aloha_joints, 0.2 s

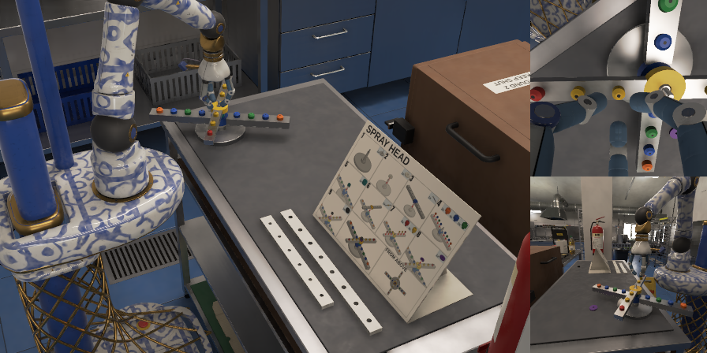R joints -50 17 -23 115 11 49 -8, 405 202 158, 0 3 -100, 88 47 2, 26, tips 0 -21 146, 18 10 147, -19 10 147. Torso joints 577. Base. Camera -191 -1420 1206, 34 72 -61, 91 -43 0
[-0.868, 0.295, -0.410, 2.004, 0.190, 0.859, -0.140, 0.19, 0.000, -0.021, 0.146, 0.018, 0.010, 0.147, -0.019, 0.010, 0.147, 0.577, 0.000, 0.000, 0.000]

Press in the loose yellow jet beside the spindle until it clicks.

[-0.870, 0.285, -0.412, 1.997, 0.182, 0.879, -0.133, 0.18, 0.000, -0.021, 0.146, 0.018, 0.011, 0.147, -0.019, 0.010, 0.147, 0.577, 0.000, 0.000, 0.000]
